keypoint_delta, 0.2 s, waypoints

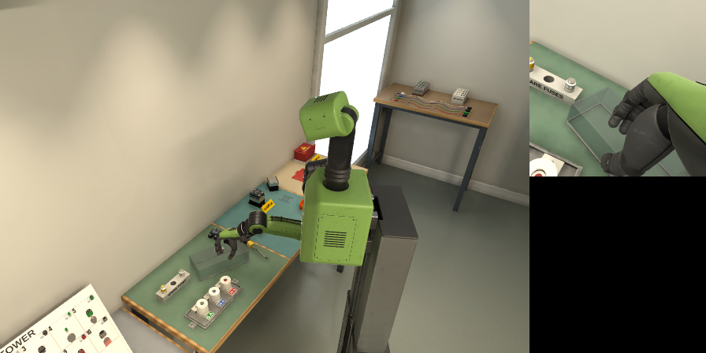R -137 1093 1163, -16 98 -10, -83 -8 55, 32, tips 15 23 125, 24 70 126, 7 71 126, -10 40 66. Base. Camera 1219, 1 53 85, 100 -2 0

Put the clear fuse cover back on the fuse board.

R506499526478495489492496493t500502499i500497499m500498499r500500500 B500500500
